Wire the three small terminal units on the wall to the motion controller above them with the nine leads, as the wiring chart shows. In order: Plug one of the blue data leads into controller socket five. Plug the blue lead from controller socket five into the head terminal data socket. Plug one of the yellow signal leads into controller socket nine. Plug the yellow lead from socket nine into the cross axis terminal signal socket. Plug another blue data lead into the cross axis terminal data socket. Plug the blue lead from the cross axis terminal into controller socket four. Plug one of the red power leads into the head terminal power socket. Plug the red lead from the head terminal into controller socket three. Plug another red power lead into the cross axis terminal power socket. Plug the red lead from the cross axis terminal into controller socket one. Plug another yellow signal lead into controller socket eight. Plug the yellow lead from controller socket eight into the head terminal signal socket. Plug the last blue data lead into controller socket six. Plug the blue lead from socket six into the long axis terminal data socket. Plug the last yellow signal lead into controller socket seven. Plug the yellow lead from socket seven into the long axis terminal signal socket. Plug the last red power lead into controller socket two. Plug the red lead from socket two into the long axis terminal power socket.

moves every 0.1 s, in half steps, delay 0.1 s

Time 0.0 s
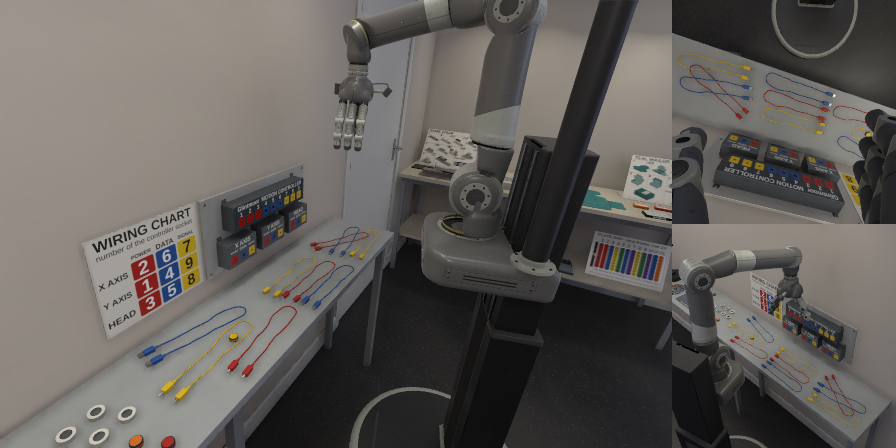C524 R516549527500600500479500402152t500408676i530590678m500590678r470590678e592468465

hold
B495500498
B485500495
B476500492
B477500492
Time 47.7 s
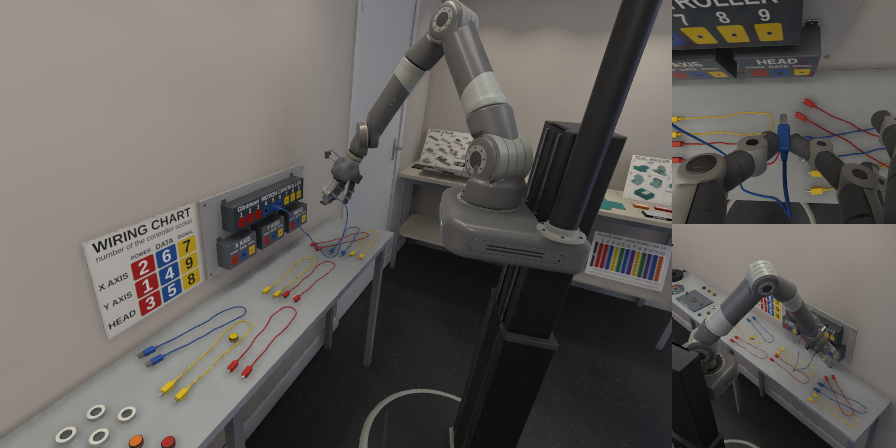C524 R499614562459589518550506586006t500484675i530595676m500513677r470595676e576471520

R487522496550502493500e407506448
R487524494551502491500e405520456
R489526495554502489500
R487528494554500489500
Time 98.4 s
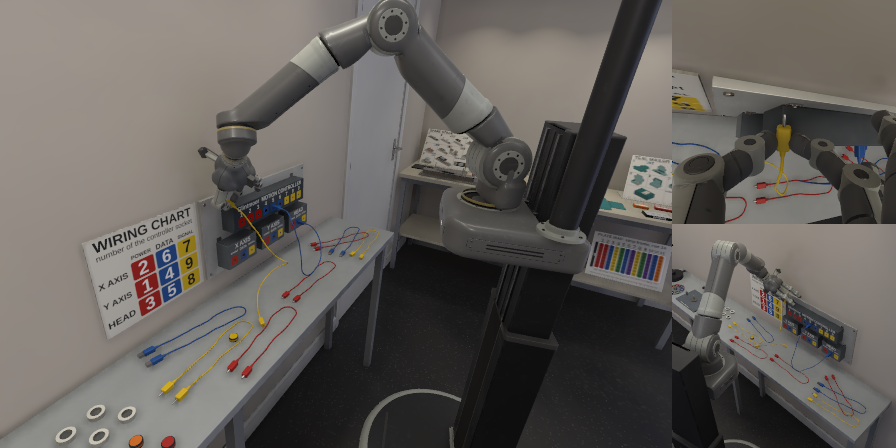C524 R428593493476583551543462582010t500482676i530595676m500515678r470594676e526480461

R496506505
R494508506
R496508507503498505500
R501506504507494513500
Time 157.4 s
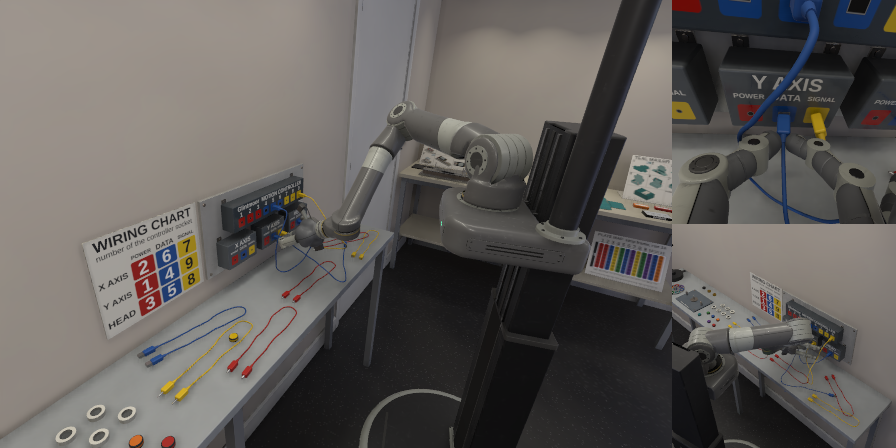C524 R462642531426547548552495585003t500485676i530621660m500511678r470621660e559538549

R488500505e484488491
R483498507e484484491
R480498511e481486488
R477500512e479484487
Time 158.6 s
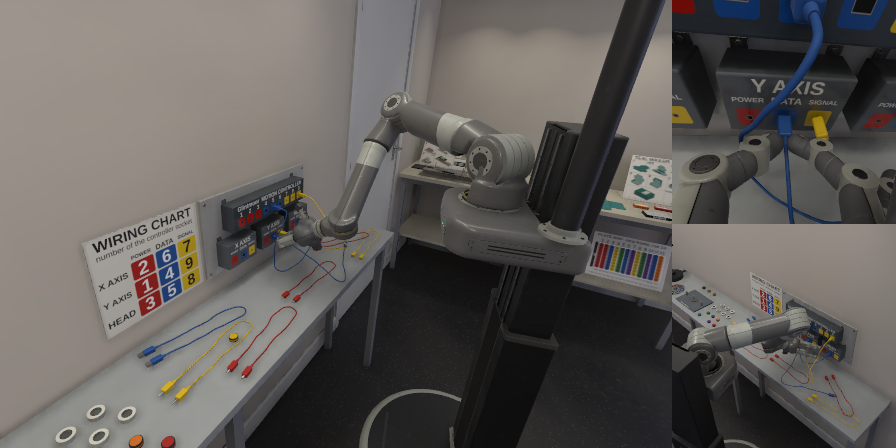C524 R461642532426548548552495585003t500487675i530618663m500513677r470615665e551531544

R486498506e485488489
R493498502e483486486
R498498499r500505496e487486490
R498498499t500501499i500502498m500494498e492492493
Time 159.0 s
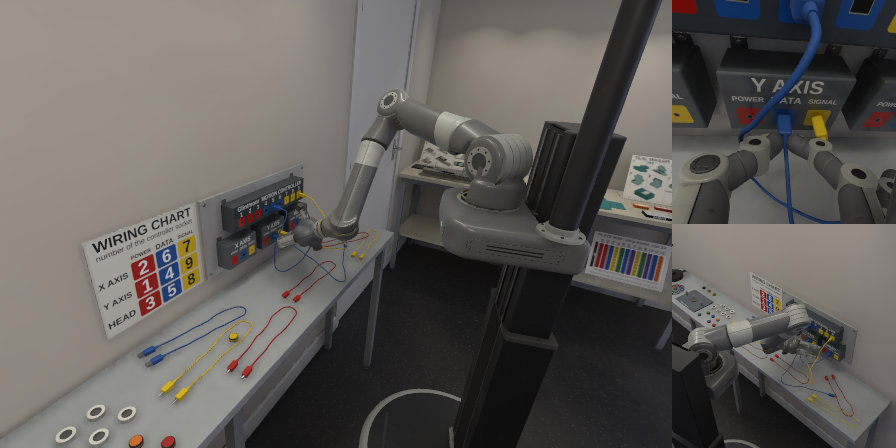C524 R461642532426547548552495585003t500487675i530618663m500513678r470615665e549529542

Rt500496500i500505496m500501499r500505496e495498496
Rt500493501i500507494m500505500r500505496
Rt500492501m500506500r500505496
Rm500506500r500505496
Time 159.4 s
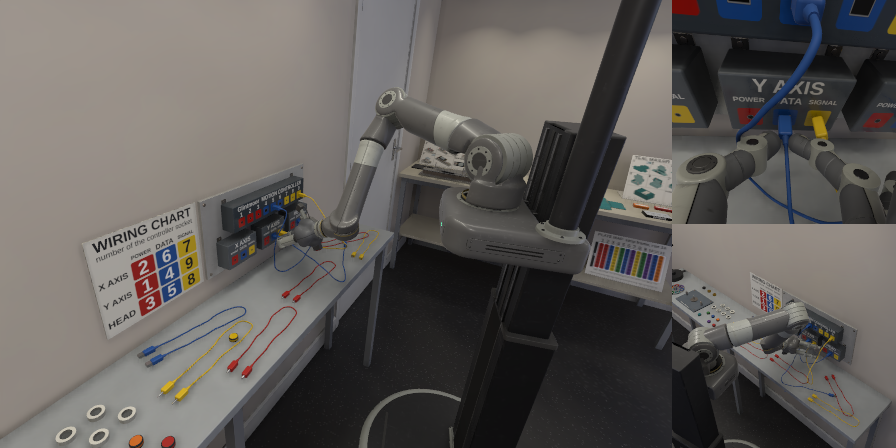C524 R461642532426547548552495585007t500484675i530623659m500514678r470618663e548528541

Rt500497500r500505496
hold
R502498501m500500501
R513490493m500499500r500502498
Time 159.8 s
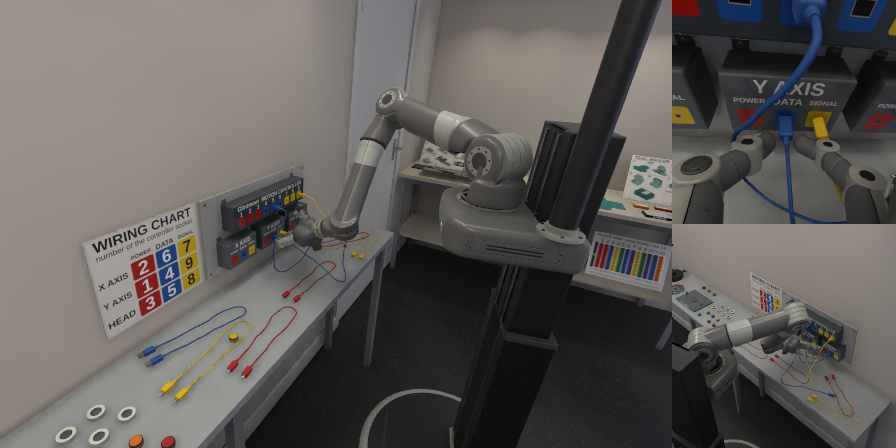C524 R461641532426547548552495585018t500479676i530623658m500520678r470623659e548528541

R525478487498500499500t500499500m500499500
R545472476495496494500
R562472469493494489500t500498500m500501500
R578472464488490486500e536422492
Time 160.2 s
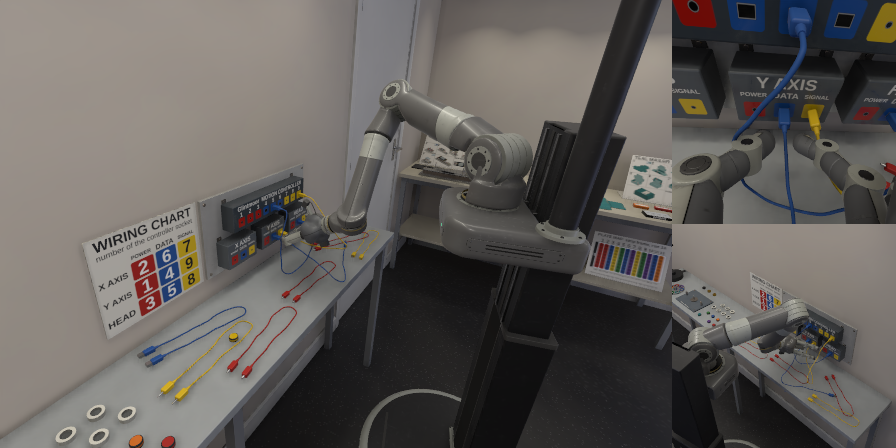C524 R468637528426550546550496586018t500479676i530623658m500519678r470623659e550522541

R590472465482488484500e545400485
R595468485475486486500e565384478
R594464508468486490500e588380473
R588466519465488491500e599394472
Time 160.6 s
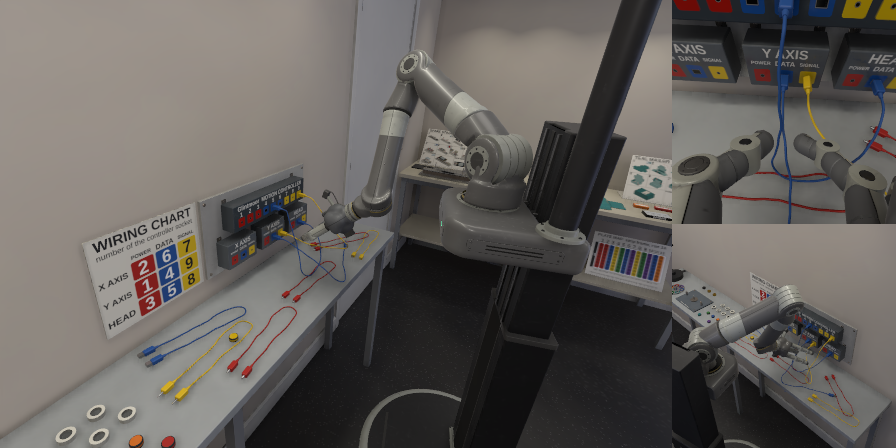C524 R488630522428563530542505591020t500477676i530623658m500520678r470623659e561501538

R578470524467488492500e601416477
R569472526469490492500e606438483
R566474531470494489500e609454486
R560476535475502486500
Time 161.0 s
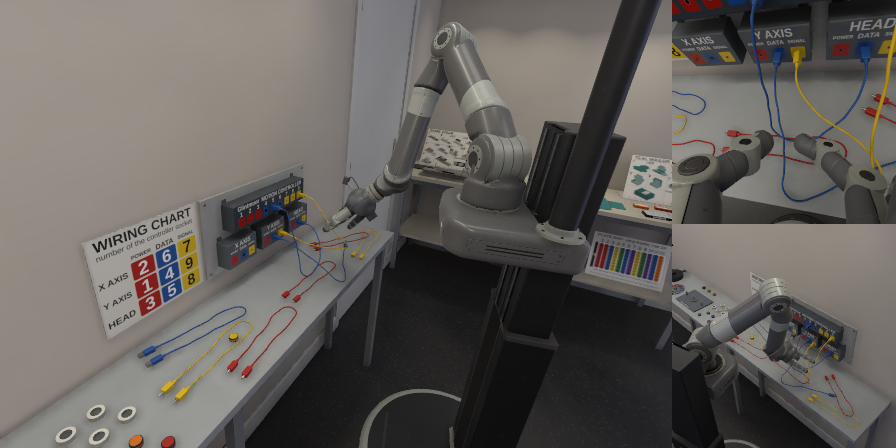C524 R503624526430570511537523590020t500477676i530623658m500520678r470623659e582483533

R553478539478508483500e592476487
R544478541479514481500e584484486
R535480549482524476500e553480479
R528484553484532472500
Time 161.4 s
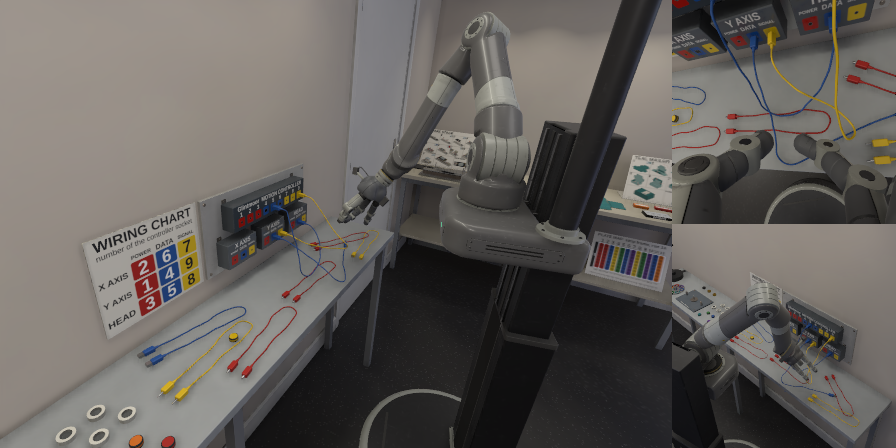C524 R516619535441581501549534580020t500477676i530623658m500520678r470623659e602476529

R521484553482536471500
R523484555479538473500
R524486558479538474500
R520490558478540476500
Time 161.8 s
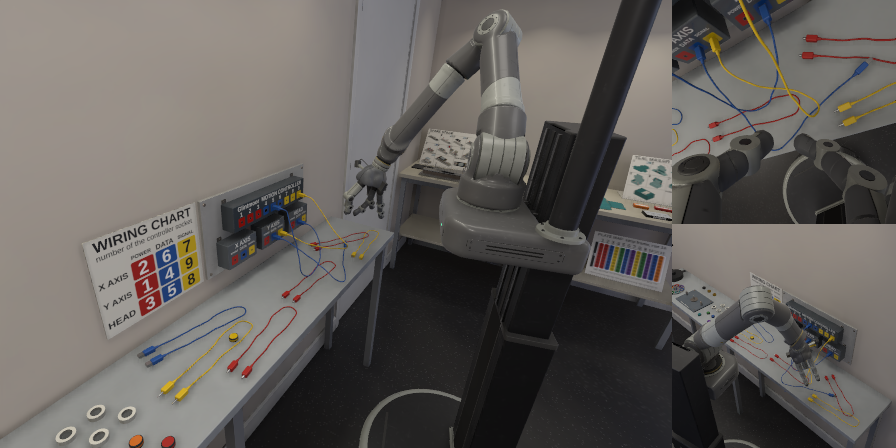C524 R522616545457590503573532561020t500477676i530623658m500520678r470623659e609475527

R513506565478542476500
R508526576482544476500e469538540
R498550587489542474500e456558555
R492572592496540474500e426568557
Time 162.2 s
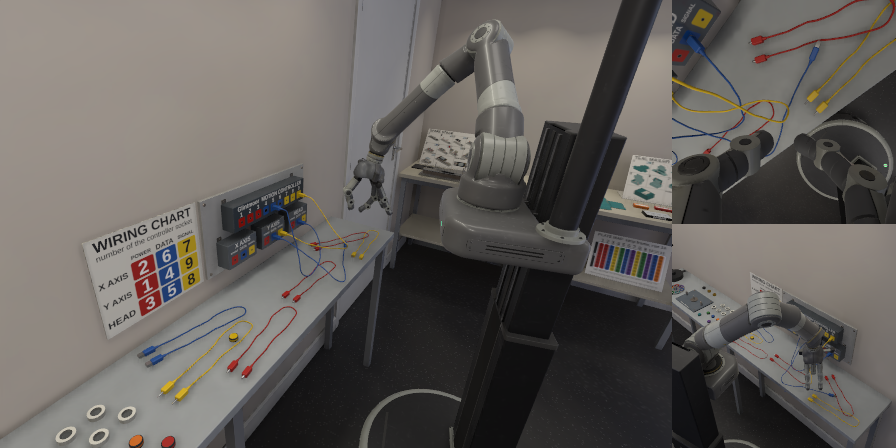C524 R526619562477597498594523524020t500477676i530623658m500520678r470623659e607480532

R484584585500536473500e405568548
R479586573501530475500e402570539
R480586559502522482500
R481582542504514489500
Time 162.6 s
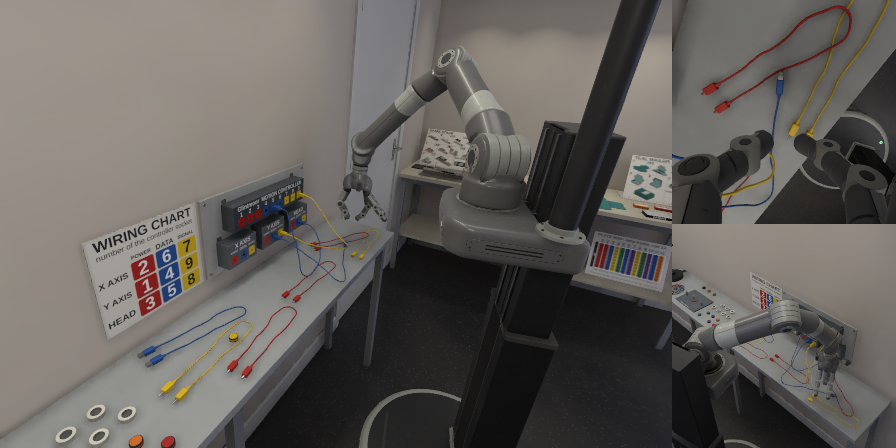C524 R524637580495600499600505499020t500477676i530623658m500520678r470623659e590497544

R481576528504506493500
R483566516503502497500
R487548508
R492530504
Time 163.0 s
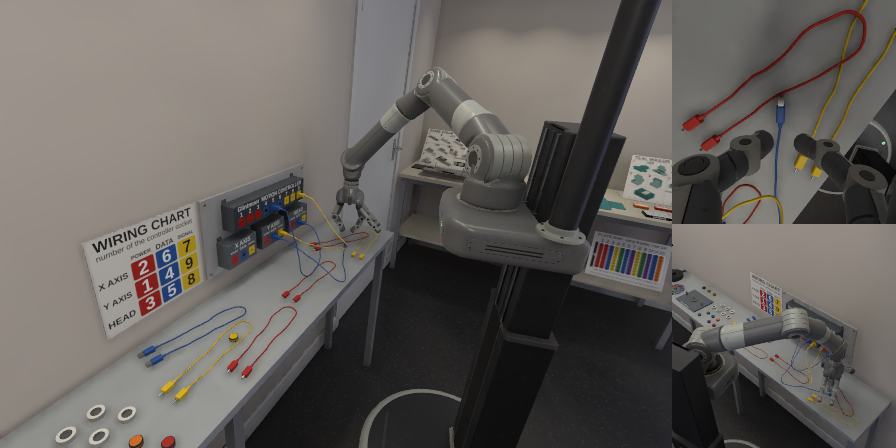C524 R520653585500600499600500494020t500477676i530623658m500520678r470623659e579512550

R496516501
hold
hold
hold
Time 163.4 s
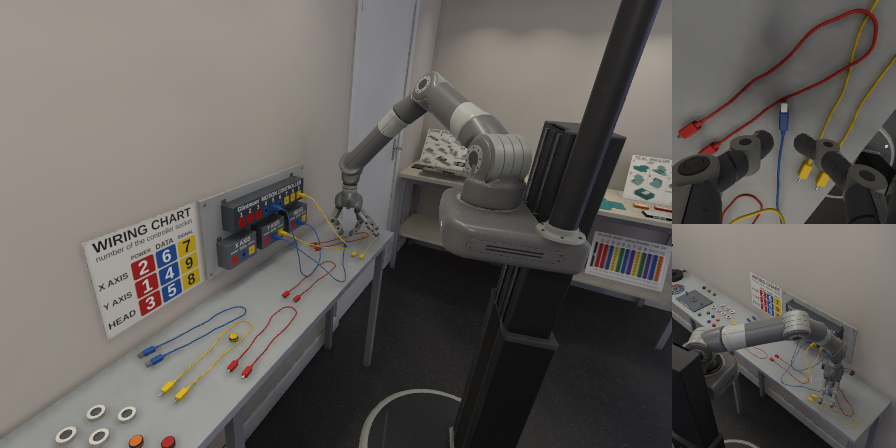C524 R519656586500600500600500494020t500477676i530623658m500520678r470623659e578515550

R500514500
R500532500
R500542500500498500500
R502544501
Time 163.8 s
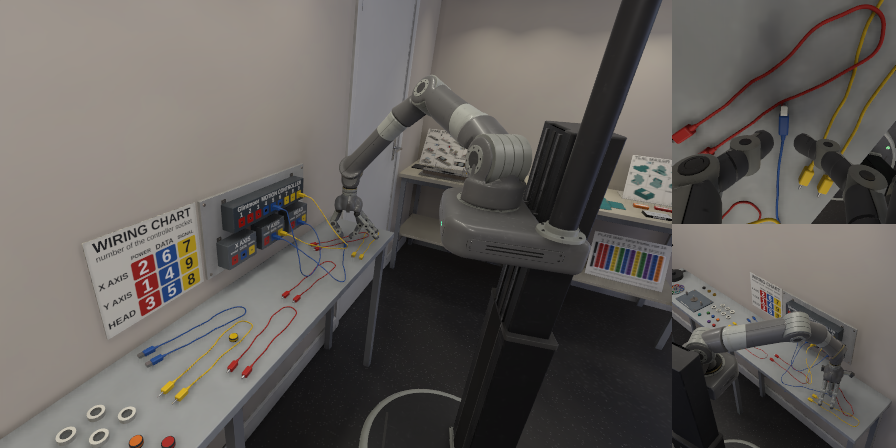C524 R519659586500600500600500494020t500477676i530623658m500520678r470623659e577517551

R502536501500498500500
R500524500
R501518498
R500514500t500504500m500496500r500502498
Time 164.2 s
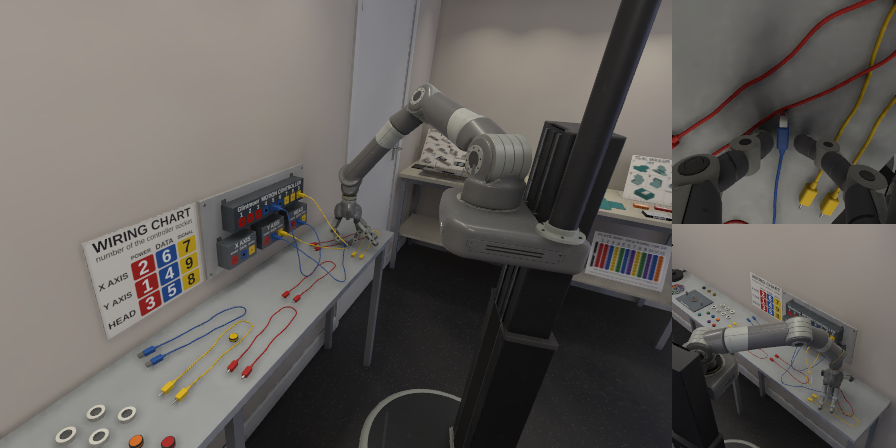C524 R520668586500600500600500496020t500477676i530623658m500520678r470623659e575524552

Rt500505500m500495500
R500506500
Rt500505500m500495500
Rt500505500m500495500
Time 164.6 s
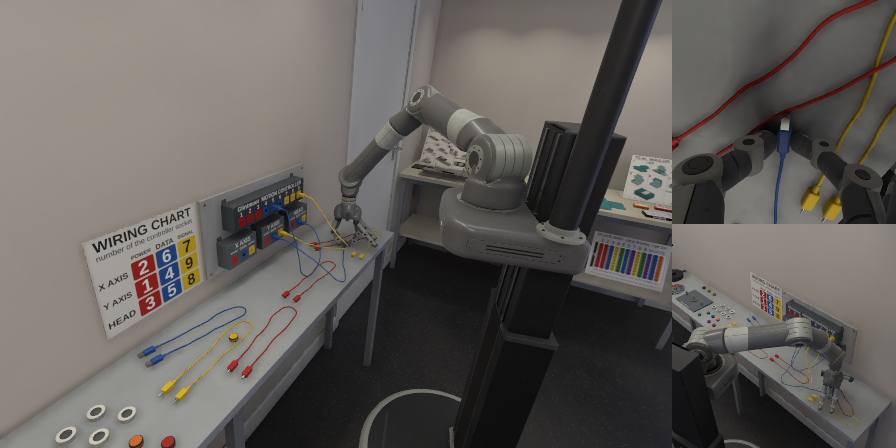C524 R519668586499600500600501496013t500480676i530623658m500517678r470622659e575525552

Rt500501500m500499500
Rt500503499i500501499m500495498r500502498
R503506499t500505497i500497502m500491496r500499501
Rt500507497i500493506m500488495r500494505
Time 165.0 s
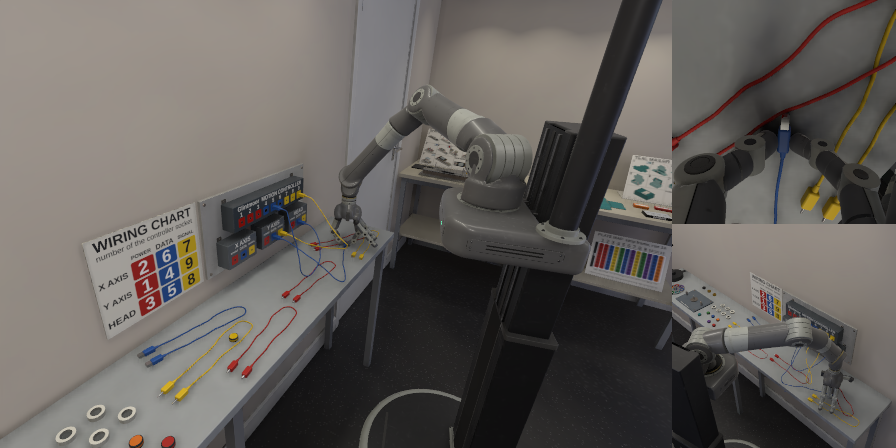C524 R519668586499600500600501496010t500482676i530623659m500515678r470621660e575525552

Ri500491507r500492507
R503502499t500507498i500493505r500491507
R503494499i500494504r500492506
R503480499i500493505
